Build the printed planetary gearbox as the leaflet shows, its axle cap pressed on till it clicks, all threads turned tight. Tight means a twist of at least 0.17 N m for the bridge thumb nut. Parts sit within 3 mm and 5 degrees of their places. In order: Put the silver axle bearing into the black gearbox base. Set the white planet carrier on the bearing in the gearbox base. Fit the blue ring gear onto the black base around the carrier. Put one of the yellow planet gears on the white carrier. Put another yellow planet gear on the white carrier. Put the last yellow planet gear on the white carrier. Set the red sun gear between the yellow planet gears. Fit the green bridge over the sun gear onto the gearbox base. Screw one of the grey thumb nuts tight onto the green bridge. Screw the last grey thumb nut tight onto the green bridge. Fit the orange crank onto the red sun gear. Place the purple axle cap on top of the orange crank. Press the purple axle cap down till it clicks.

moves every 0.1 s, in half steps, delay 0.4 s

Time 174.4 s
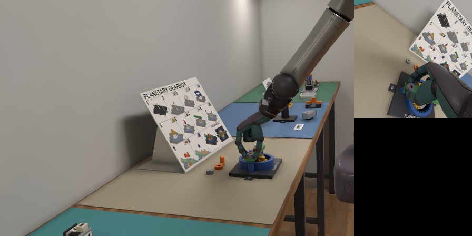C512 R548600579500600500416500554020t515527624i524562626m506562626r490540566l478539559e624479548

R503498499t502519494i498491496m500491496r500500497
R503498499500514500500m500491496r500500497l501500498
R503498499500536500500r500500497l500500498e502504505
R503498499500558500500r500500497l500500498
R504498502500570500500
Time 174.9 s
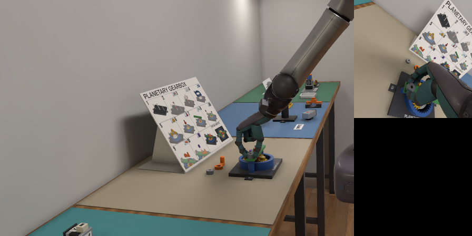C512 R548600579500600500416500554015t515530624i524560625m506561625r490541564l479540557e624479548

R502498501500574500500r500501497l500501498e467502509
R503498499500576500500
R503498499500576500500t503521493i498489496m500488495r500501498l500501498
R504498500500576500500t504524492i498488496m499487494r500501498
R504498500501576498500t506526490i498487495m499485493l500501499
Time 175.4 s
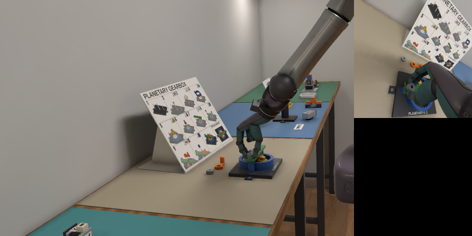C512 R548600579500600500435500576016t514530624i523560625m506561625r490540560l479540554e622480549

R504498500501576498500r499501499l500501499e451518526
R504498500501576498500r499501499
R505498498500576500500t508526490i498488496
R505498498500576500500
R505498498498576499500
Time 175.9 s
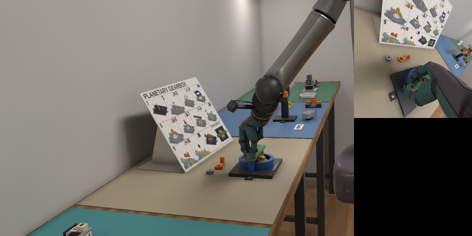C512 R548600579499600500483500598015t512530624i524559625m506562625r490542556l478541551e612482552

R503498497499568497500t511526491m499484493
R503498497499558497500
R505498498499540497500t513526490
hold
R505498498500510500500t514526490m498482491
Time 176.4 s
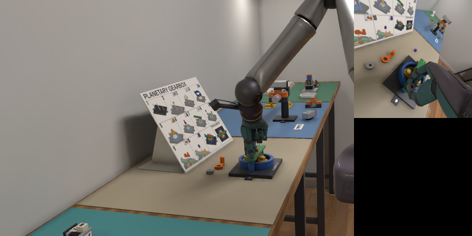C512 R548600579499600500534500594014t509531623i525558625m507562625r490543556l478542551e603486557

hold
Rt515526490
hold
Rt511519494i497492497m498487494
Rt503506499i499498499m499496499
